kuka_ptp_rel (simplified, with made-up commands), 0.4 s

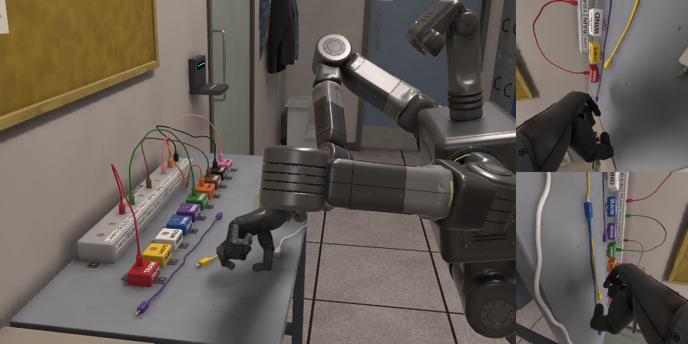R joints 131 23 -136 136 -128 94 -94, 437 -225 858, 16 -73 -67, 98 21 0, 20, tips 17 23 106, 17 71 108, 6 43 74, -10 40 66, -21 39 59. L joints 111 25 -113 122 51 -113 75, 464 189 861, 3 74 -67, -100 5 0, 20, tips 17 -22 106, 17 -71 108, 7 -44 74, -10 -40 66, -21 -39 60. Torso joints 184. Base. Camera 295 1090 1376, 15 -94 -32, -99 -16 1

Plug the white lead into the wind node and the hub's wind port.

R: PTP_REL {A1 -0.06, A2 -0.15, A3 0.08, A4 -0.18, A5 0.12, A6 -0.01, A7 -0.08}
R: GRIP(20.0)
L: PTP_REL {A1 -0.01, A2 0.15, A3 -0.06, A4 -0.04, A5 -0.10, A6 0.17, A7 -0.10}
L: GRIP(20.3)
SET_base({forward -32.3, left -103.0, turn_left -0.06})
